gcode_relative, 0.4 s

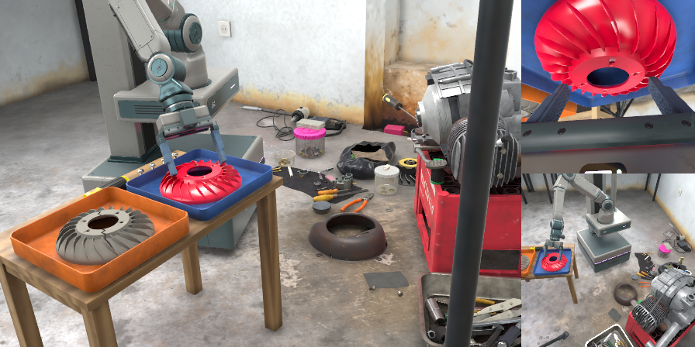R 309 -559 477, 40 -42 -81, 73 68 0, 106. Base. Camera 746 -1589 952, -25 87 -42, 97 25 -6

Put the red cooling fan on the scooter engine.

G91 G1 X0.7 Y0.3 Z-8.1
